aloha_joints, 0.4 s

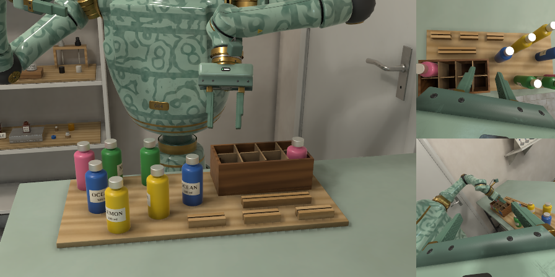R joints 54 30 -12 119 -97 91 -38, 413 -85 1226, -2 98 -18, 98 -2 -20, 110. L joints 112 61 -108 129 -145 92 56, 482 272 1005, 48 10 -87, 19 -98 -1, 46. Torso joints 315. Base. Camera 1441 506 1370, -89 -25 -38, -27 96 1
[1.956, 1.069, -1.879, 2.252, -2.528, 1.603, 0.973, 0.42, 0.947, 0.526, -0.202, 2.074, -1.701, 1.596, -0.658, 1.00, 0.315, 0.000, 0.000, 0.000]

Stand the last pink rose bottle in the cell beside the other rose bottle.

[1.886, 0.763, -1.807, 2.111, -2.503, 1.576, 0.988, 0.42, 0.942, 0.526, -0.202, 2.074, -1.700, 1.595, -0.662, 1.00, 0.315, 0.000, 0.000, 0.000]
